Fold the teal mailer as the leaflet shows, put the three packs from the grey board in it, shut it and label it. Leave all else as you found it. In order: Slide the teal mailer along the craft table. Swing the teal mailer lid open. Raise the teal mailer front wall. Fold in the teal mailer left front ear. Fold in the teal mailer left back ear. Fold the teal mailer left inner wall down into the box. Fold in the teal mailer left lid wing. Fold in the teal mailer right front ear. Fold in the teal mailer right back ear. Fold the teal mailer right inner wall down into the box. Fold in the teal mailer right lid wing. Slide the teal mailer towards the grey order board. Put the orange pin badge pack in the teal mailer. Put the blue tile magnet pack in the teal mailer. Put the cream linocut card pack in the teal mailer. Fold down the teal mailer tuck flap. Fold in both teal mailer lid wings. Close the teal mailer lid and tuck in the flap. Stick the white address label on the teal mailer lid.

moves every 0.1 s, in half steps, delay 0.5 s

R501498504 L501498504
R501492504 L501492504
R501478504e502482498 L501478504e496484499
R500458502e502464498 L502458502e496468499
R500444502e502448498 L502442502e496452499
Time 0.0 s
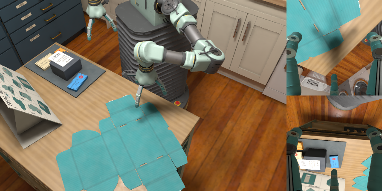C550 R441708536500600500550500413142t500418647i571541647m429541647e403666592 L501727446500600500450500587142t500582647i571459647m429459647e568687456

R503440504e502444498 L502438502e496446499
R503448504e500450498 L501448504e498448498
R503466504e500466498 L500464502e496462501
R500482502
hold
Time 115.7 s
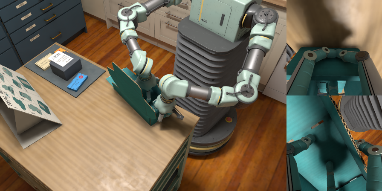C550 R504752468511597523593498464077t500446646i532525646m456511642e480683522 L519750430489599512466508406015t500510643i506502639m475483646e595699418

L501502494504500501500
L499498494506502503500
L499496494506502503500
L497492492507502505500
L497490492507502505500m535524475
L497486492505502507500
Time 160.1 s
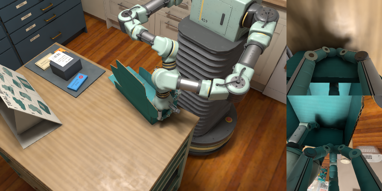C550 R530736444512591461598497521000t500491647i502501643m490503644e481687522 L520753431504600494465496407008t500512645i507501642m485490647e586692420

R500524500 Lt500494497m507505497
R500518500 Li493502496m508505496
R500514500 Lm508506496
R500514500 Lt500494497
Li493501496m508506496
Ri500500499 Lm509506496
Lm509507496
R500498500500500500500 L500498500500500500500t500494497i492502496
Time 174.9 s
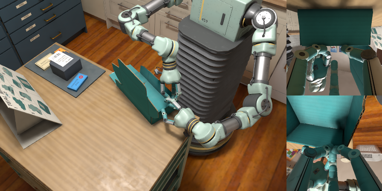C550 R531737444512590459598497522000t500490648i501500644m490502644e480689523 L524733431442523578437548439065t500536649i531478650m459477651e617722422

Lt500507494
Lt500501497
Lt500500499
L491498507
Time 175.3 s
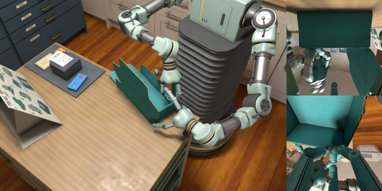C550 R531737443513590459597497522000t500490648i501501644m490503644e481689523 L524735431442524578438548439142t500600635i591447632m406446630e617723423

L478498519
L468498531
L466500535
L470500534
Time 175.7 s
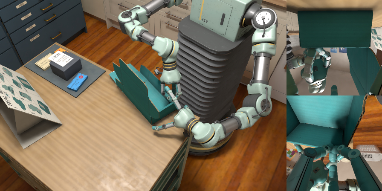C550 R531737444513590458597497522000t500490648i501501644m490503644e481689523 L524735431442524578438548438142t500609627i596445628m404445629e617723423

L474500532
L479500525
hold
hold
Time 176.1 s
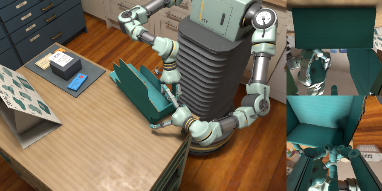C550 R531737444512590458598497522000t500490648i501501644m490503644e481689523 L520735435442524578438548438142t500609627i596445629m404445629e615724424

hold
hold
hold
hold
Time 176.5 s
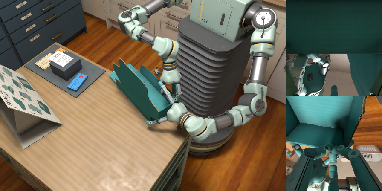C550 R531737444512590458598497522000t500490648i501501644m490503644e481689523 L517735439442524578438548439142t500609627i596445629m404445629e613725425

hold
L498500498
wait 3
Lt500495505i495503504m505503504
Lt500488510i488507508m512507508
Li493504506
Lt500487510i503498498m510506508
Lt500499501i502499499m506504505
R498540502 Lt500489505i482511511m513508507
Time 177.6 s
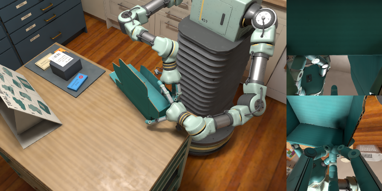C550 R531737444512590458598497522000t500490648i501501644m490503644e481689523 L517735439442524578438548439142t500609627i596445629m405445629e613725425

R498540502 Lt500479508i462522519m529517510
Lt500483507i471517515m521512507
Lt500480509i470518513m520511506
Lt500481509i474518512m511506503
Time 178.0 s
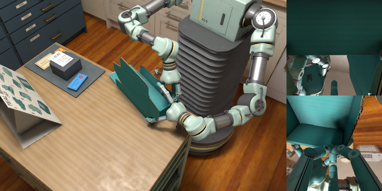C550 R531737444512590459598497522000t500490648i501500644m490502643e481689523 L517735438442524577438548438142t500598637i594445630m417452638e613725425

Lt500480509i474519512m509505503
Lt500478509i474521512m507504502
Lt500484507i481518511m498499500
Lt500489505i488516509m489493498
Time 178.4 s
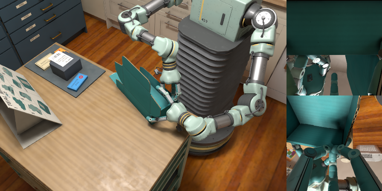C550 R531737444512590459598497522000t500490648i501500644m490502643e481689523 L517735438442525578438548438142t500592639i582449636m441466647e613725425

Lt500492504i492513508m483490496
Lt500494503i494511506m482490495
Lt500495503i494509506m485492495
Lt499495503i494508505m489494495
